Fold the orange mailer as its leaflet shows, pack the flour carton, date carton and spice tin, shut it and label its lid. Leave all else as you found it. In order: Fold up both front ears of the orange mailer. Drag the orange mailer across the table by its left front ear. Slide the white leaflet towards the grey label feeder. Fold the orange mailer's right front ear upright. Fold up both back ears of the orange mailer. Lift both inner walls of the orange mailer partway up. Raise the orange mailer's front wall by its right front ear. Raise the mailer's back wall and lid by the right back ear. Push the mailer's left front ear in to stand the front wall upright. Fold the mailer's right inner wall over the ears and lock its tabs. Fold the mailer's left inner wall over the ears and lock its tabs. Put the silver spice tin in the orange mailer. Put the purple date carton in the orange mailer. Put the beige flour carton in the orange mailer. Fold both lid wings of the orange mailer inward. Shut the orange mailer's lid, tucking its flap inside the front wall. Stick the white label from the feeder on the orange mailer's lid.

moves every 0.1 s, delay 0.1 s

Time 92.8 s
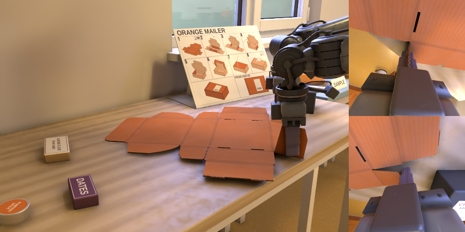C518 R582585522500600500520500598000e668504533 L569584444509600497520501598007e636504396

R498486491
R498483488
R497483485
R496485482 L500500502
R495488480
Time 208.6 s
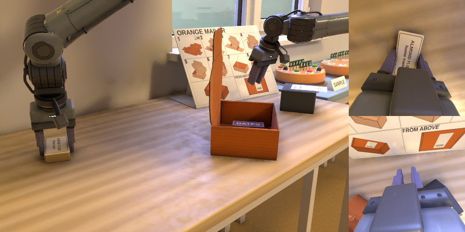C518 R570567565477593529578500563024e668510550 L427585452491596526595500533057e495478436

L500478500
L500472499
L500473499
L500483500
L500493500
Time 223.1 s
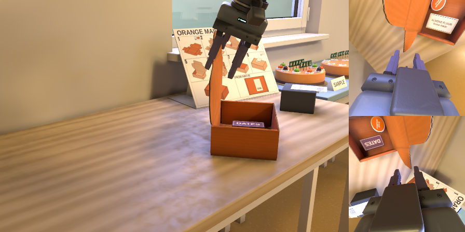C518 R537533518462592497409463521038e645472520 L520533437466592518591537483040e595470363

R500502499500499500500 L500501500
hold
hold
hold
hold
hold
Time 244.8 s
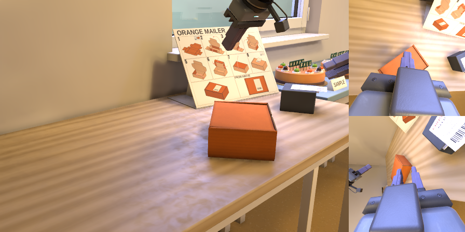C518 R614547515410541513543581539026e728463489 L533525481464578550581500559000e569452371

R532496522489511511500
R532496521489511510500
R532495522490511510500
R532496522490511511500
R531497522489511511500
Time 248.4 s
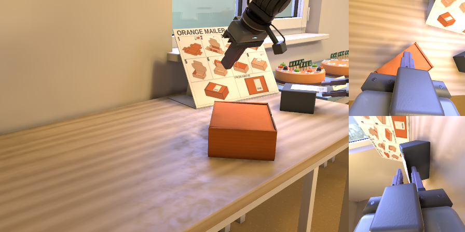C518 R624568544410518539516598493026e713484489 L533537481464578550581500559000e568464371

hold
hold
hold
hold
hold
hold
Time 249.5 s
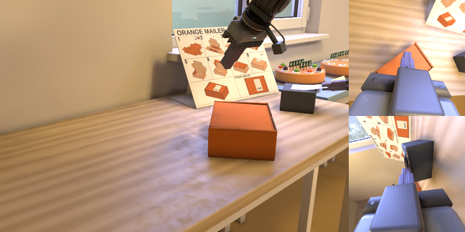C518 R625563543410517539516598493000e717482487 L533537481464578550581500559000e568464371

R516462491
R503463484500499500500e524479482
R488470476500497501500
R472483471500497501500
R461495468500497500500
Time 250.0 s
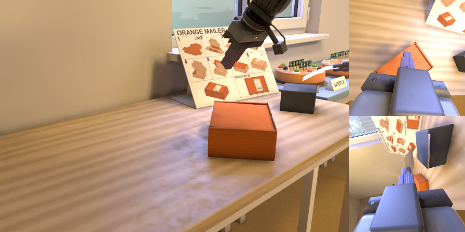C518 R624547532409518536517598493000e727473477 L533538481464579550581500559000e568464371

R456500467500496500500
R457502468500496500500
R457502468500496500500
R457501468500496500500
R457501468500496500500
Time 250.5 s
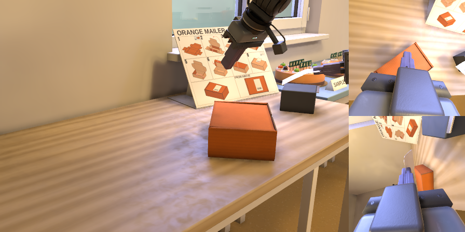C518 R600548514406518530517598495000e715479473 L533537481464578550581500559000e568464371

R457502468500496500500
R457501468500496500500e475511500
R457501468500496500500e476511505
R458501468500496500500e474511507
R458501468500496500500e472511507
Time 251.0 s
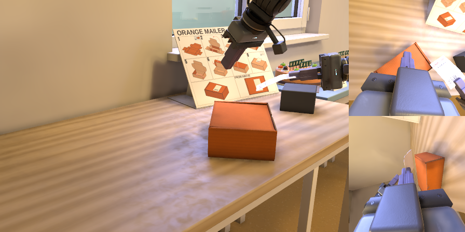C518 R576548496404517523517599496000e701485473 L533537481464578550581500559000e568464371

R457501468500496500500e469511508
R457501468500497499500e466510508
R459501469499497499500e465508510
R463501471499496500500e465507511
R477501482e477504509
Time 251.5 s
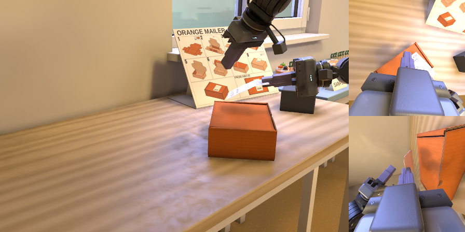C518 R555549480403517517517598497000e686489477 L533537481464578550581500559000e568464371

R491501493e490502506
hold
hold
hold
hold
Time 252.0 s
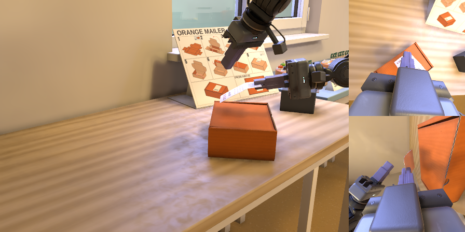C518 R551549477403517516517598497000e680491479 L533537481464578550581500559000e568464371

hold
Re499501507
Re497503514
Re496503516
Re495503515 L500501500
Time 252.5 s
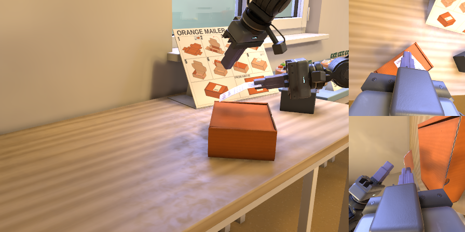C518 R551549477403517516517598497000e679491482 L533537481464578550581500559000e568464371

R500506500 L500515500
R500514500 L500536500499500500500
R501520499 L502546499
R502522499 L502543500
R504523499e482499498 L501537500
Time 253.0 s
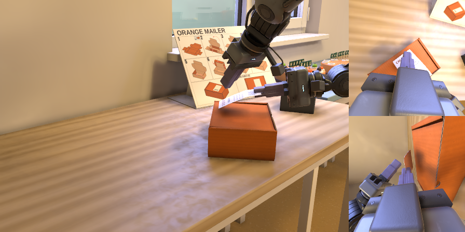C518 R552557477403517516517598497000e673492484 L533555481464579549581500559000e572469377

R506524500e480499498 L501533499
R504518499 L501524499
R502508499 L501515499
L500509500
L500507501
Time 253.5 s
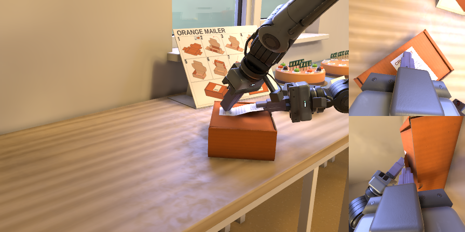C518 R553564477403517516517598497000e667491483 L533566481464579550581500559000e575472382

L501508500
L501508500
R501500500500500500500
hold
hold
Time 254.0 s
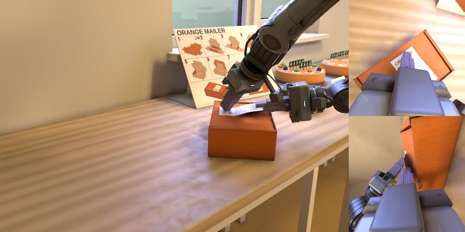C518 R553564477403517516517598498000e667491483 L533566481463579550581500559000e576472382

hold
hold
R501499501
hold
R502500501
hold
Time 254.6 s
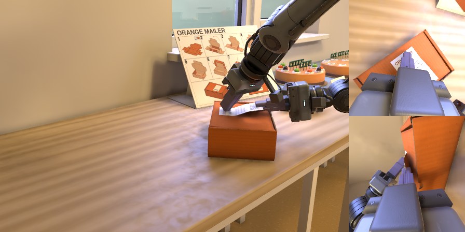C518 R553564477403517516517598497000e667491483 L533566481463579550581500559000e576473382

hold
R502499501500500500513
hold
R502499501
R504499500
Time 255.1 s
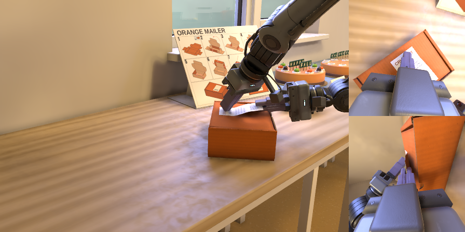C518 R553564477403517516517598497013e667491484 L533566481463579550581500559000e576473382

R512499499
R523499497
R531497496 L502505500
R535493495500500500540 L503502500
R538490494500500500540 L507498500e497498497
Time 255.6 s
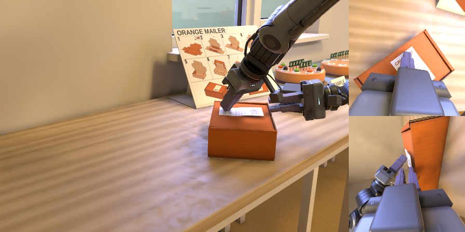C518 R564562475403518516517598497013e677492484 L533566481463579550581501559000e576473382

R539487493500500500540 L512495499500500499500
R536483493500500500540 L516495497
R531482494500500501531e533492507 L521498496
R520488497 L516500497
R508495499 L507500500
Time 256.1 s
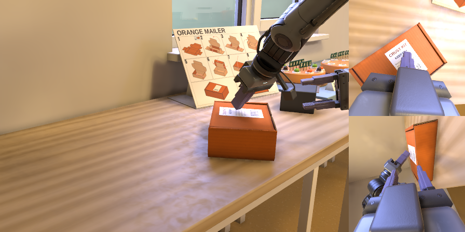C518 R583554472403518516518598497059e699489487 L542564480464579550581500559000e576473378

L500500500
R499500500500500500500
hold
hold
R500500500
hold
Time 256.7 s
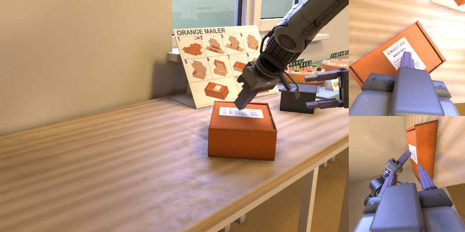C518 R584553472403518516517598497060e701489488 L542564480464579550581500559000e576473377

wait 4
R499501500
hold
hold
hold
L501503500
L501507500
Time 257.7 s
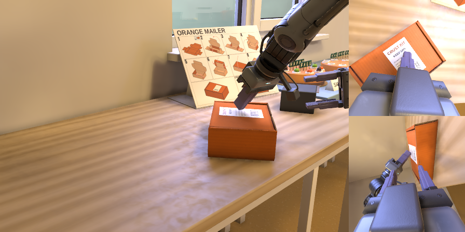C518 R583554472403518516517598497060e701489488 L542565480464579550581500559000e577473377

L502509500
L501508500
L501508499
L502507499
L504501499
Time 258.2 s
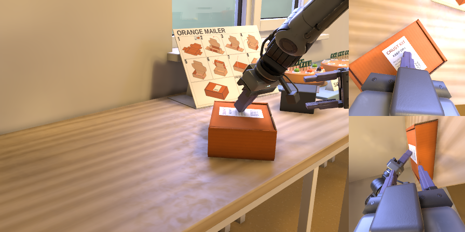C518 R583554472403518516517598497060e701489488 L542566480464579550581500559000e577474378

L509494498
L519494497
L524498496
L519505496e503502496
L507507499
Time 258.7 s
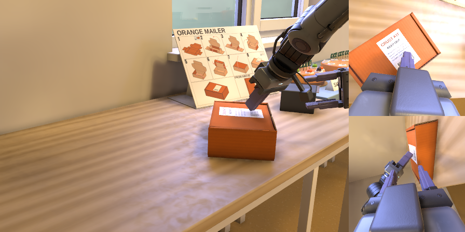C518 R584554472403518516517598497060e701489488 L552566478464579549581500559000e579475374

L500507500
L501508500
hold
hold
hold
hold
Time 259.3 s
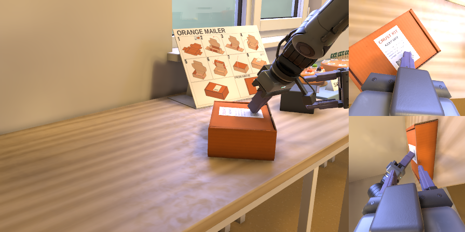C518 R583554472403518516517598497060e701489488 L551566479463579550581500559000e579475375

L502493495499500499540
L503477489499500499540
L503463479500500500540
L504461468500500500540e492480458
L506462464500500500540e493477457
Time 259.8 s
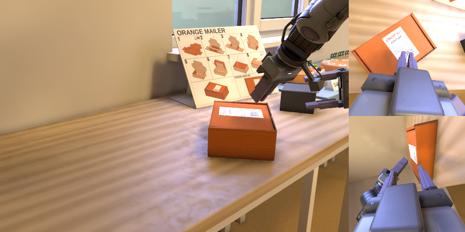C518 R583554472403518516517598497060e701489488 L553553470464579549581500559023e577469361

L506465467500500500537
L504478479
L501491492
L500498499
hold
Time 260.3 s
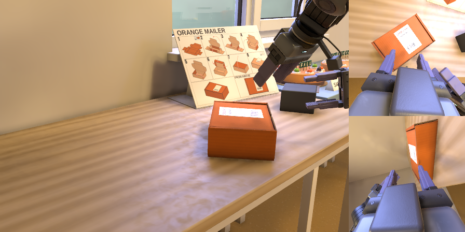C518 R583554472403518516517598497060e701489488 L555543460464579549581500559060e576463350

hold
hold
hold
hold
hold
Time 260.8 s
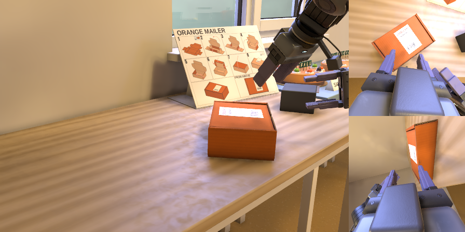C518 R583554472403518516517598497060e701489488 L555543460464579549581500559060e576463350

hold
hold
hold
hold
hold
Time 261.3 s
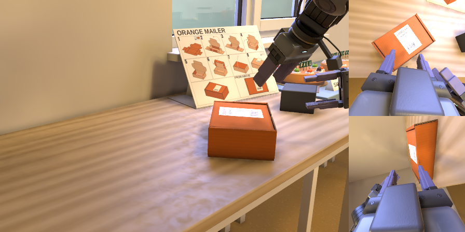C518 R583554472403518516517598497060e701489488 L555543460464579549581500559060e576463350

done
